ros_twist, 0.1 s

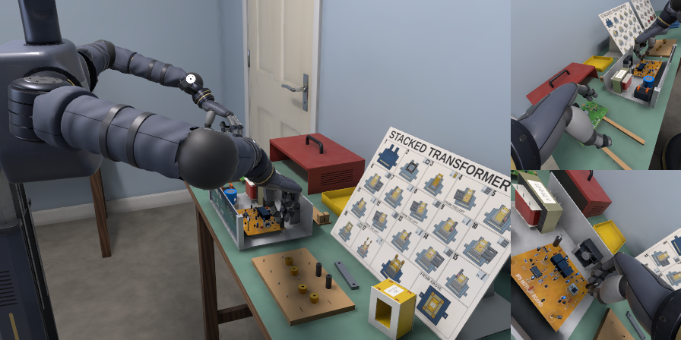R 542 -108 873, 6 -4 -100, 90 43 4, 3, tips 15 37 124, 24 54 125, 6 55 125, -10 42 58, -22 41 53. L 467 299 953, -8 -39 -92, -86 50 -14, 86, tips 15 4 124, 24 -97 125, 6 -97 125, -10 -40 66, -22 -39 59. Base. Camera 244 -1076 1397, 22 90 -37, 97 -24 -2

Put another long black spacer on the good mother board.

right_twist: {linear: {x: 0.000, y: 0.000, z: 0.000}, angular: {x: 0.00, y: 0.01, z: 0.08}}
right_gripper: {position: 0.000}
right_thumb: {thumb_x: 0.000, thumb_y: -0.030, thumb_z: 0.020}
right_index: {index_x: 0.000, index_y: 0.020, index_z: 0.010}
right_middle: {middle_x: 0.002, middle_y: 0.026, middle_z: 0.015}
right_ring: {ring_x: 0.000, ring_y: 0.000, ring_z: 0.000}
right_little: {little_x: 0.000, little_y: 0.000, little_z: 0.000}
left_twist: {linear: {x: 0.000, y: 0.000, z: 0.000}, angular: {x: 0.00, y: 0.00, z: 0.00}}
left_gripper: {position: 0.086}
left_thumb: {thumb_x: 0.000, thumb_y: 0.000, thumb_z: 0.000}
left_index: {index_x: 0.000, index_y: 0.000, index_z: 0.000}
left_middle: {middle_x: 0.000, middle_y: 0.000, middle_z: 0.000}
left_ring: {ring_x: 0.000, ring_y: 0.000, ring_z: 0.000}
left_little: {little_x: 0.000, little_y: 0.000, little_z: 0.000}
cmd_vel: {linear: {x: 0.000, y: 0.000}, angular: {z: 0.00}}
